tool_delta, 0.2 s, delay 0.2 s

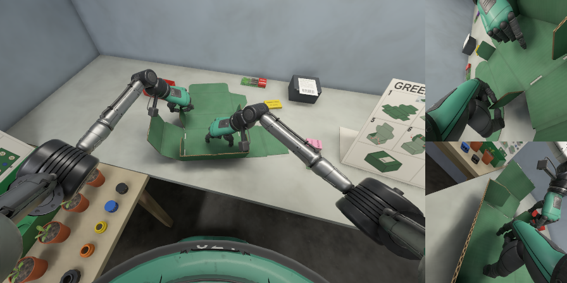R 25 552 388, 3 99 12, -98 0 21, 50, tips 15 3 125, 15 92 126, 6 44 68, -10 40 60, -21 40 54. L -132 521 532, -12 94 31, -99 -8 -15, 5, tips 18 -30 106, 18 -58 108, 7 -43 74, -10 -40 66, -21 -39 60. Base. Head 1 51. Camera 569, 0 81 58, 100 0 0

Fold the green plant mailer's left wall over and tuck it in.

R502497515504501500504t501496500i500502500m500500503r500500503l500500502 L500499501500500500495t500494500i501506500m500500500r500500499l500500500 B500500500
